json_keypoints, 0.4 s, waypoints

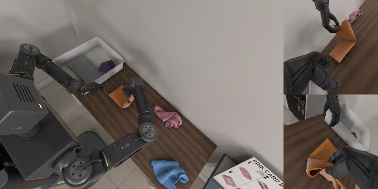R 519 -6 915, 1 -31 -95, -4 95 -31, 7, tips 12 31 103, 18 50 105, 3 51 104, -11 47 102, -24 48 92. L 387 169 885, 12 -3 -99, -96 25 -12, 45, tips 12 -10 104, 18 -68 105, 3 -68 105, -11 -69 102, -24 -70 92. Base. Camera 188 -304 1828, 40 24 -89, 70 -70 13
{"right": {"points": [517.7, 31.8, 1029.3, 519.4, -18.5, 919.5, 518.3, 6.8, 911.1], "thumb": [12.5, 31.2, 103.1], "index": [17.5, 49.6, 104.5], "middle": [3.1, 51.3, 104.2], "ring": [-10.5, 46.8, 102.2], "little": [-23.5, 47.9, 91.9]}, "left": {"points": [372.8, 171.7, 1004.6, 355.6, 176.7, 881.5, 418.4, 160.5, 889.4], "thumb": [12.5, -10.3, 104.1], "index": [18.0, -67.9, 105.2], "middle": [3.0, -68.3, 105.5], "ring": [-10.9, -68.7, 102.2], "little": [-23.6, -70.3, 91.8]}, "base": [0.0, 0.0, 0.000]}

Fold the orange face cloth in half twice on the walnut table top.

{"right": {"points": [517.7, 34.5, 1030.8, 519.3, -13.4, 920.3, 518.5, 5.5, 913.9], "thumb": [13.8, 41.4, 99.5], "index": [17.2, 43.9, 102.7], "middle": [3.3, 49.1, 103.5], "ring": [-10.5, 46.7, 102.2]}, "left": {"points": [372.9, 171.5, 1004.8, 355.5, 176.7, 881.7, 418.6, 160.3, 889.7], "thumb": [12.7, -10.8, 104.1], "index": [17.9, -67.3, 105.3], "middle": [3.1, -67.8, 105.5], "ring": [-10.8, -68.9, 102.2], "little": [-23.5, -69.8, 91.8]}, "base": [0.0, -0.1, 0.000]}
